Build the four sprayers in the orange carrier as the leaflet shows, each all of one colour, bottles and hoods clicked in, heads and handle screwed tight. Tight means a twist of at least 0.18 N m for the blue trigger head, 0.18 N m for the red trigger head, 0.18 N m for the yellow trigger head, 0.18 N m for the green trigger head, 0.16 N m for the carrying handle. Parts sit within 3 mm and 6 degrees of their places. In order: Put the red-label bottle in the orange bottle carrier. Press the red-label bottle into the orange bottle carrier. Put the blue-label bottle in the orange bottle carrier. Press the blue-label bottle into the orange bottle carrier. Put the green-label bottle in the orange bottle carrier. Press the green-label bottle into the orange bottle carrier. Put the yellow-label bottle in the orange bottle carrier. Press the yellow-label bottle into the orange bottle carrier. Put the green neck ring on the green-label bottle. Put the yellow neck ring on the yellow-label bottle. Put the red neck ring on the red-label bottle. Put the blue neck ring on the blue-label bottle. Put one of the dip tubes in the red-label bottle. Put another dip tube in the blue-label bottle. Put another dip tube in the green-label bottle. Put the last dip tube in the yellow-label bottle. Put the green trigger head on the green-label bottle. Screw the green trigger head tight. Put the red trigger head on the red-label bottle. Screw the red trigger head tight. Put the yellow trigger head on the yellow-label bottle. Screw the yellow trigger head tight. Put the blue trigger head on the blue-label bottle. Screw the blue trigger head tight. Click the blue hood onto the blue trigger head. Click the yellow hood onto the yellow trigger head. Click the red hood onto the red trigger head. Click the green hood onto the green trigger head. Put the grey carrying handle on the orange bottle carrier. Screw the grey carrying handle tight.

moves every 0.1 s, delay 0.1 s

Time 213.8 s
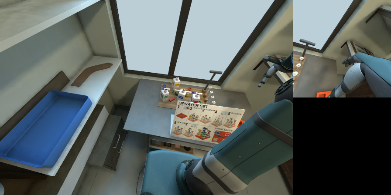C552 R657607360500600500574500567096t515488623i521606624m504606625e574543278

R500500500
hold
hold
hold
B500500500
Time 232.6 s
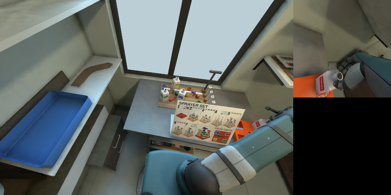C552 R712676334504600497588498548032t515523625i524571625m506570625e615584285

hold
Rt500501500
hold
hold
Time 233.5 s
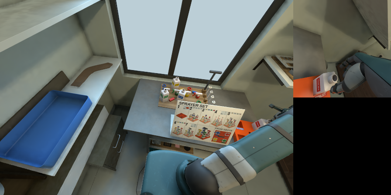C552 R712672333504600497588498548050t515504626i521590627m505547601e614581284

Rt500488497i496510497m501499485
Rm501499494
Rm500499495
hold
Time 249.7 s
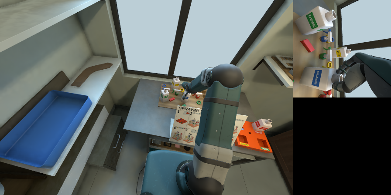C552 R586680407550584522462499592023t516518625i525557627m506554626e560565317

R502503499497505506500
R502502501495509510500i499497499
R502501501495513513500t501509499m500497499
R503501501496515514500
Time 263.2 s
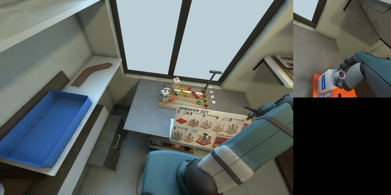C552 R681681341502600501585498553023t515527624i524565625m507564625e603568288

Rt500498500i500504500m500505500
Rm500502500
Rt500501500
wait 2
R500504500
R500509500
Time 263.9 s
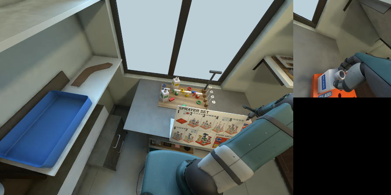C552 R681681341502600501585498553031t515524624i524570625m507569625e603568288

R500511500
R500513500
R500517500t500502500
R500519499
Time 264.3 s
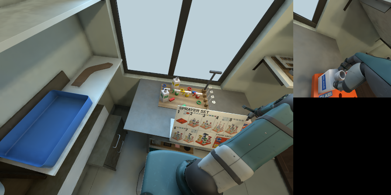C552 R681682342502600501585498553032t515523624i524570625m507569625e604569289

hold
R500518499i500499500m500499500
R500512499t501506499i500497499m500496499
R500504499t501512498i499494499m499494498
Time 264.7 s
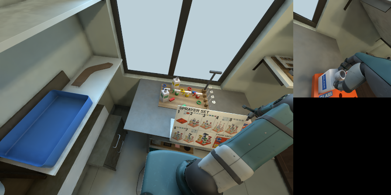C552 R682682342501600500585499553031t515523624i524569625m507569625e605570290

R500495499t501515497i499493499m499493498
R501484499t500499501i500503501m500504501
R501472499t500494502i501505501
R501470500t500493501m501506501
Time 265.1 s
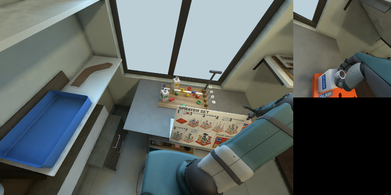C552 R680680341501600500585499553022t515529623i523566625m506565624e602567288

R500482500t500497500m500502500
R500494500
Rt500501500m500499500
Ri500499500
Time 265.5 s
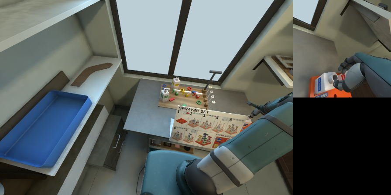C552 R681672341502600501585498553032t515523624i524570626m506570625e600563286

R498500501
R489498505501500500500
R477497510503500501500
R463495516504499501500
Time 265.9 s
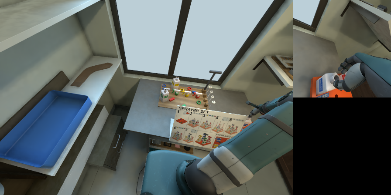C552 R678671342501600502585498553030t515524624i524569626m507569625e599562286

R454494521505499501500
R450493523506498502500
R448494523506498503500
R448494524506498503500
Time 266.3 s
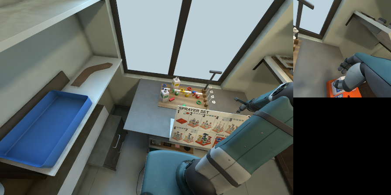C552 R659668351500600510584495555030t515524624i524569626m507569625e590556287

R448495524506497503500
R448495524505497503500
R448496524505496503500
R447497525505496504500
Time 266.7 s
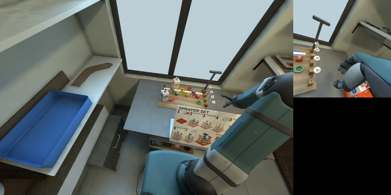C552 R638666360495598518582494558030t515524624i524569626m507569625e580551289

R448498525506496504500
R451498524505496504500
R456499521504496504500t500494500i500506500m500506500
R467500515503497503500t500493500i500507500m500507500
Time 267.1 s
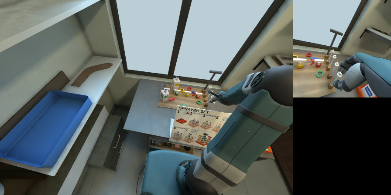C552 R617665370489596524578493562031t515524624i524569626m507570625e573548291

R477500511503498502500i500506500
R480500510502498502500
R477500511502498502500
R467500515503497503500
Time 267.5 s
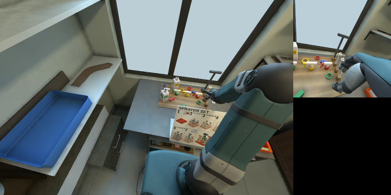C552 R607665375486595527576493564044t515518624i524576626m507576625e569548293

R457501520504496504500
R451501523505495505500
R449501524505495506500
R448502524504495506500
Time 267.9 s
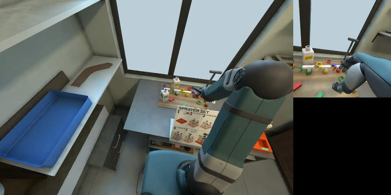C552 R589665383478592532573494568044t515517624i524576626m507576625e564548296

R448502524504495506500
R447502524504495506500
R447502524504495506500
R447503524504495507500
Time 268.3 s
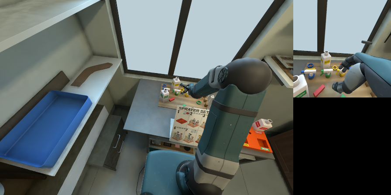C552 R568666393468588535568496573044t515517624i524576626m507576625e557550301

R448502524504496507500
R450503522503496507500
R454504521502496506500
R466508516502497505500
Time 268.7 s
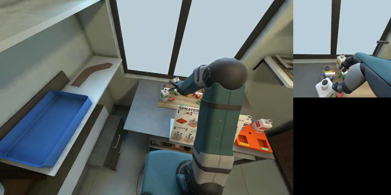C552 R547667403458583536564499577044t515517624i524576626m507576625e550554307

R478510509
R490507503
R496503501
hold
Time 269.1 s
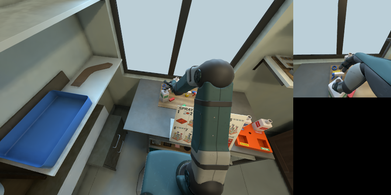C552 R539670406455581536562500578044t515517624i524576626m507576625e546558311

R500500500
R500502500
R500512499500500500500
R500523499
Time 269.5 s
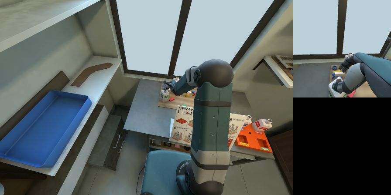C552 R539671407455581537562500578044t515517624i524576626m507576625e546558312

R500525499
R500520500t500506500i500494500m500495500
R500511500
Rt500505500i500494500m500495500
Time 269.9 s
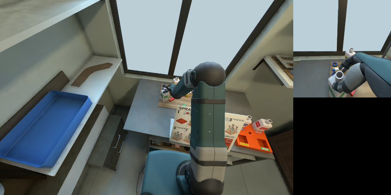C552 R539680406455581536562500578039t515520624i524573626m507574625e546564317

Rt500504500i500494500m500495500
Rt500504500i500494500m500495500
Rt500504500i500494500m500495500
Rt499500500i500494500m499495500
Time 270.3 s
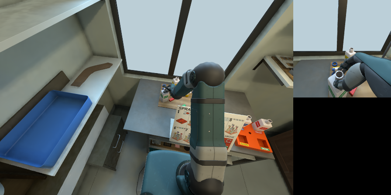C552 R539680406455581537562500578028t515525625i524565626m507569625e546564317

Rt500499500i500494500m499495500
Ri500494500m500495500
Ri500499500m500495500
Rm500495500
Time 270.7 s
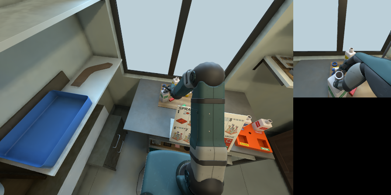C552 R539680406455581537562500578024t515523625i524560626m507563625e546564317

Ri499501499m500495500
Rm500494500
Rt500504499i500497499m500499499
Rt500509498i500496499m499498498
hold
R500501500499499499500t500508499
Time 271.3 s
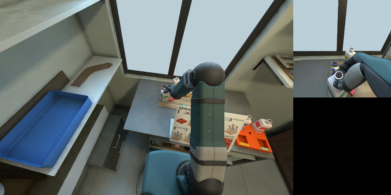C552 R539680406455581537562500578022t515524624i524560625m507560625e546564317

R499501501496495495500
R498500502493490490500
R498500502491486486500
R498500502491484485500
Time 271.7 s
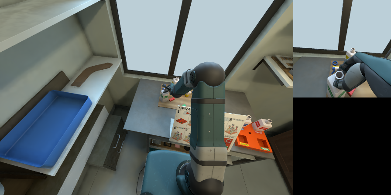C552 R538680406458586529557499582021t515525625i524560625m506560625e546564317

R498500502492483485500
R498500503493482485500t499506499i499496499
R497499503495481485500
R497499502496481485500t498504499m500498500
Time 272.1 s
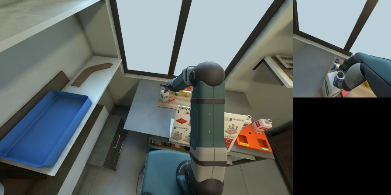C552 R538681407474596510535500594020t516525625i524560625m506560625e545563317

R497500501497481486500
R497500501498481486500
R497500500499482487500
R498500500500484489500t499504499i500498499m500499499
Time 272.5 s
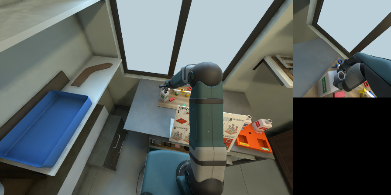C552 R538680407493600501507500600020t516525625i524559625m506560625e544564317

R498500500500490493500t500501500i500499500m500499500
Rt501499500i500501500m500501500
Rt501497500i500504500m500503500
Rt500495500i500506500m500505500
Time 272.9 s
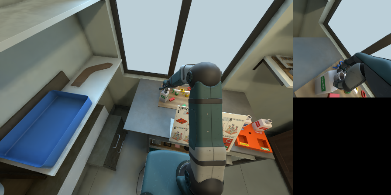C552 R538680407504600500492500600021t515524625i524559625m506560626e543564317

Rt500494500i500511500m500511500
Rt500499500m500508500
Rt500502500
hold
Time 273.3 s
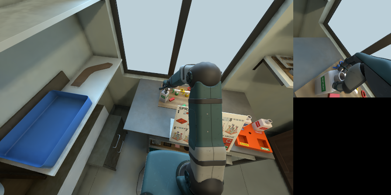C552 R538680407504600500492500600036t516519625i524569625m506570626e543564317

hold
R502500500500505503500
R503500499501510507500
R503500499501513510500
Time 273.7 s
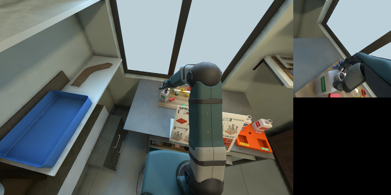C552 R538681407501600500497500600035t516522625i524571625m506571626e543564317

R503500498500514510500
R503500499500513509500
R503500499501511508500
R502500499501507505500
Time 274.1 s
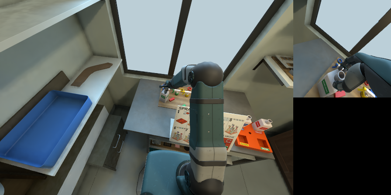C552 R538681406487599502516500599035t516522625i524571625m506571626e544564317

hold
hold
Rt499507500i500496501m500495500
hold
Rt500506500i500495500m500494500
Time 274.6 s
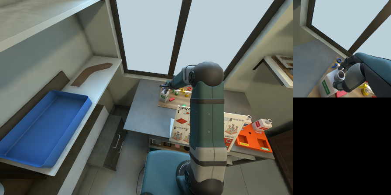C552 R539681406485599503520500598032t515523625i524570625m506570626e545563317

Rt500506500i500493500m500494500
Ri500493500m500494500
Rt500500499i500493499m500500499
R500500500t500506499i499498499m500498499
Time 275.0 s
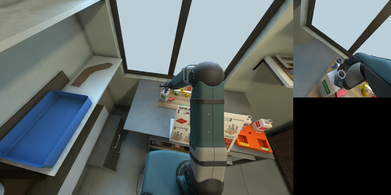C552 R539680406485599503520500598021t515528625i524563626m506564626e545563317

Rt501509498m500497499
R500499500500499499500t501508498m500497499
R499500500499494496500
R498500500499488492500t501505499i500497499
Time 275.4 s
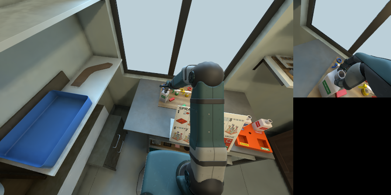C552 R539680406485599503519500598020t515529625i524564626m506564626e545563317

R497500500499485489500
R498500500499486490500t501504499i500498499m500498499
R499500500500491494500t500502500i499500500m500499500
R500500500500497498500t500499500i500502500m500501500
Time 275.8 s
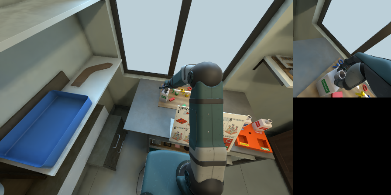C552 R538681406498600500501500600020t515528625i524563625m506564626e544564317

R500500500t500497500i500504500m500503500
Rt500495500i500505500m500505500
Rt500494499i500507500m500507499
Rt500497500i500505500m500505500
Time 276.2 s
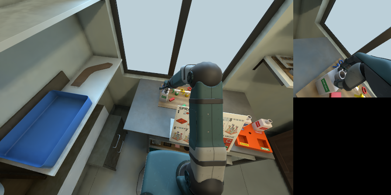C552 R538681406500600500498500600027t515525625i524567625m506567626e544564317

Ri500502500m500502500
hold
hold
R499500501500495496500
R499499501501490493500
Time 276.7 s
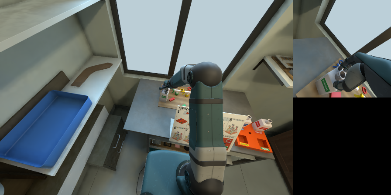C552 R538681406500600500498500600035t515522625i524571625m506572626e544564317

R499499501501488491500
R499499501501489492500
R499500501500493495500
hold
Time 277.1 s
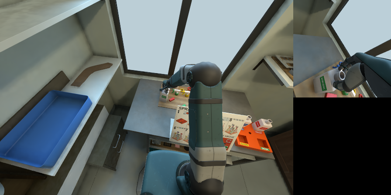C552 R538680407511599502483500598035t515522625i524571625m506572626e543564317

R500500500
Rt500507500i500495500m500495500
hold
Rt500507500i500494500m500494500
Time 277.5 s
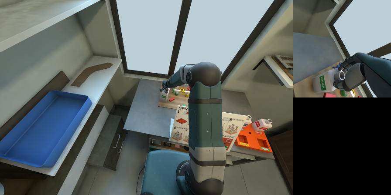C552 R538680407512599502480500598029t515526625i524569626m506569626e543564317

Rt500506500i500494500m500494500
Rt500506500i500494500m500494500
Rt500503499i500499499m500499499
Rt501508497i499498499m500498498
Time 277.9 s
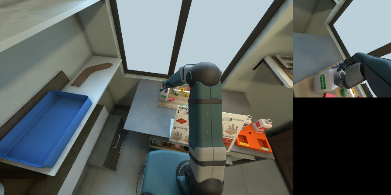C552 R538680407512599502480500598020t515529626i524563626m506564626e543564317

hold
R500500500500501501500i499496499m500496499
R501500500500505504500
R502501500499510507500
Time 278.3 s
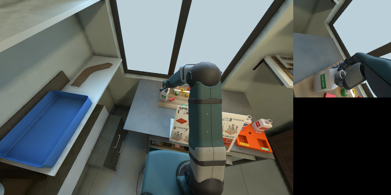C552 R538680407511599502482500598020t515530624i524565626m506565626e543564317

R502501500499512508500
R502500500499511508500t500505499i500497499m500497499
R501500500500507505500t500502500i500499500m500499500
Rt500499500i500501500m500501500
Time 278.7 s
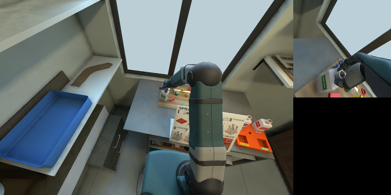C552 R538680407501600500497500600020t515530625i524564625m506564625e544564317

Rt500497500i500504500m500504500
Rt500495500i500506500m500506500
Rt500494500i500507500m500507500
R501500500i500504500m500504500
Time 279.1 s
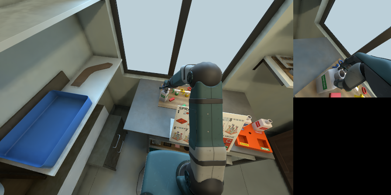C552 R538681407500600500498500600029t515526625i524569625m506569626e544564317

Ri500501500m500501500
hold
hold
R500490500
R500481500500502502500t500495500i500505500m500505500
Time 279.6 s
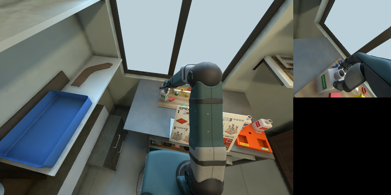C552 R539681407500600500498500600034t515522625i524571625m506572625e544564317

R500483501501509506500
R501492501501514511500
R501501502501514511500
R500507502500511508500
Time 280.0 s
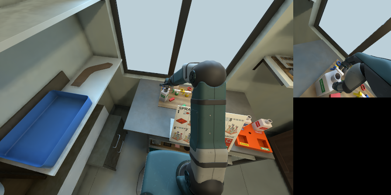C552 R538675407492600502510499600043t515518625i524576625m506576626e544561314

R500513501500506504500
R500515501t500507500i500495500m500495500
R501511500
Rt500507500i500495500m500495500
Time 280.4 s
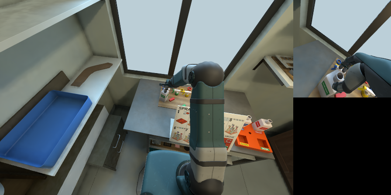C552 R538679408485599503520500598042t515519625i524575626m506575626e545564317

Rt500505500i500494500m500494500
R500500500500500500500t500505500i500494500m500495500
Rt500505500i500494500m500494500
Rt500505500i500494500m500494500
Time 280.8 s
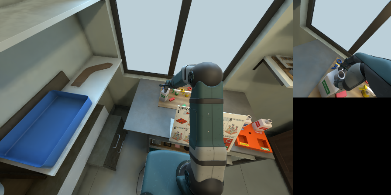C552 R538680408485599503520500598026t515527625i524567626m506568626e545564317

Rt500500499i500494500m500494500
Rt500503499i499499499m500499499
Rt501509498i499499499m500498498
R500500500500499499500
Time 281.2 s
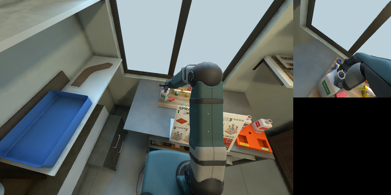C552 R538680408485599503520500598021t515527625i524562626m506564626e545564317

R499500500499494495500t501507498
R498500500499488492500i500497499
R498500500499485490500
R498500500499486490500t500504499
